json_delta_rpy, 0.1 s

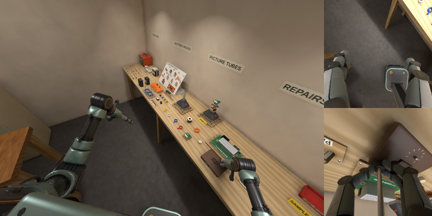R 481 -365 53, 33 -7 -94, 22 98 0, 15, tips 0 -16 144, 12 17 146, -12 16 146. L 538 366 303, 31 2 -95, -1 -100 -3, 126, tips 0 75 145, 12 -74 147, -12 -74 147. Base. Head 11 43. Camera 135 15 853, 71 13 -69, 18 -98 0

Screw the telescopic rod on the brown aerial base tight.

{"right": {"position": {"x": -0.3, "y": 0.7, "z": -0.8}, "rotation": {"roll": 0.0, "pitch": 0.1, "yaw": -11.4}, "grip": 0.00, "thumb": {"thumb_x": 0.0, "thumb_y": -2.1, "thumb_z": 1.6}}, "left": {"position": {"x": 0.0, "y": 0.3, "z": -0.1}}}
